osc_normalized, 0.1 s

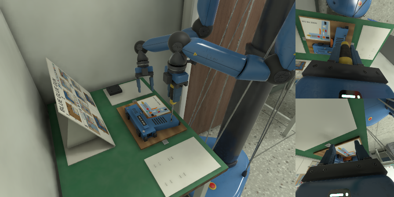R 366 -247 827, 9 49 -87, -98 18 0, 60. L 345 18 964, 1 0 -100, -5 100 0, 30. Base. Camera 661 542 1432, -28 -73 -62, -93 37 -1

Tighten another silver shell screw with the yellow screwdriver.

[0.000, 0.000, 0.000, 0.000, 0.000, 0.000, -0.28, 0.000, 0.000, 0.000, 0.001, -0.001, -0.357, 1.00, 0.000, 0.000, 0.000]
